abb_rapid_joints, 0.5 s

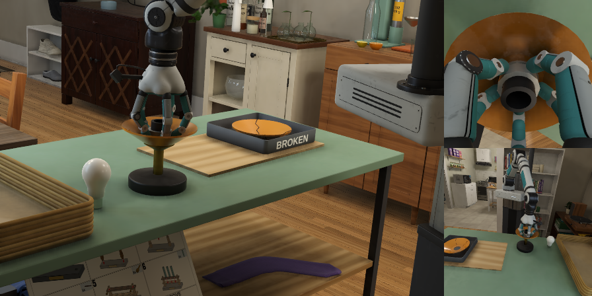R joints -46 51 83 0 46 122, 493 442 126, 0 0 -100, 24 -97 0, 47, tips 0 -32 146, 30 -12 146, 21 24 146, -17 26 146, -29 -8 146. Torso joints 796. Camera -991 922 554, 88 -37 -28, -37 -93 7
MoveAbsJ [-45.6,51.4,82.9,-0.1,45.7,121.8], vmax, fine, tool0;
g_MoveTo 47.0;
Set_thumb [0.0,-31.9,145.8];
Set_index [30.4,-11.6,145.8];
Set_middle [20.7,23.7,146.4];
Set_ring [-17.1,26.1,145.9];
Set_little [-29.2,-8.4,145.8];
Set_torso [796.4];

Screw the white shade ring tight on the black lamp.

MoveAbsJ [-45.5,51.4,82.7,-0.1,45.9,122.6], vmax, fine, tool0;
g_MoveTo 57.2;
Set_thumb [0.0,-38.3,146.1];
Set_index [36.3,-13.4,146.5];
Set_middle [24.3,29.9,146.8];
Set_ring [-21.7,31.5,146.3];
Set_little [-36.2,-11.2,146.2];
